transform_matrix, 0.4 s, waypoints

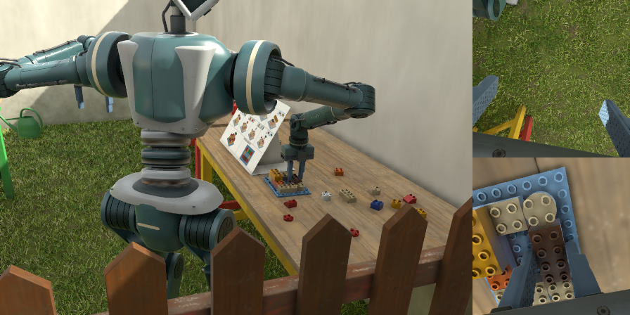R 445 -239 38, 0 1 -100, 58 -82 -1, 31. L 199 432 283, 0 0 -100, -1 100 0, 110. Base. Camera -900 -515 653, 87 33 -37, 36 -93 2
right matrix: 0.816 0.579 0.004 0.445 0.578 -0.816 0.014 -0.239 0.012 -0.009 -1.000 0.038; gripper: 0.031
left matrix: -1.000 -0.008 -0.003 0.199 -0.008 1.000 0.003 0.432 0.003 0.003 -1.000 0.283; gripper: 0.110
base: 0.000 0.000 0.000

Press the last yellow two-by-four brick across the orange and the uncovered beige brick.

right matrix: 0.816 0.578 0.000 0.445 0.578 -0.816 0.015 -0.239 0.009 -0.012 -1.000 0.040; gripper: 0.043
left matrix: -1.000 0.000 0.000 0.199 0.000 1.000 0.000 0.431 0.000 0.000 -1.000 0.284
base: 0.000 0.000 0.001
